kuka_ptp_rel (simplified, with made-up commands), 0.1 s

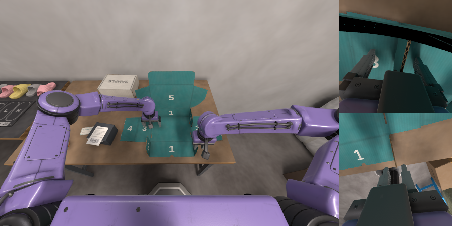R joints 110 52 60 136 -67 -85 106, 333 -149 119, 0 0 -100, 1 -100 0, 28. L joints 98 23 52 86 -62 -65 76, 523 115 15, 3 0 -100, 0 -100 0, 94. Torso joints 745. Base. Head 0 53. Camera 118 -1 673, 61 0 -79, 0 -100 0

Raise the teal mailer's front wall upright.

R: PTP_REL {A1 -2.19, A2 -0.64, A3 -1.20, A4 -0.79, A5 -3.50, A6 1.79, A7 -0.13}
L: PTP_REL {A1 -0.02, A2 -0.01, A3 0.02, A4 -0.05, A5 0.04, A6 -0.03, A7 -0.04}
L: GRIP(94.0)
